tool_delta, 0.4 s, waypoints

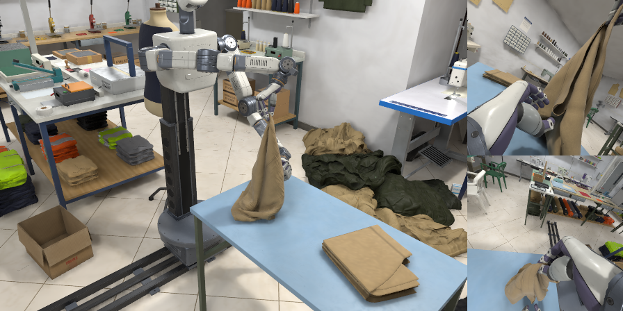R 140 561 1419, 10 95 -30, -95 0 -32, 0, tips 16 40 126, 23 53 127, 4 48 125, -13 47 122, -28 49 110. L 183 866 1489, -65 17 -74, -65 37 66, 30, tips 15 -24 124, 21 -69 125, 4 -69 125, -12 -70 122, -28 -72 110. Base. Camera 1725, 0 46 89, 100 0 0

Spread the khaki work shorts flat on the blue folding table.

R500500499500500500500t504540479i496476489m501491495r500501500 L500500503500500500501t500500500i500500500m500500500r500499500l500500500 B500500500
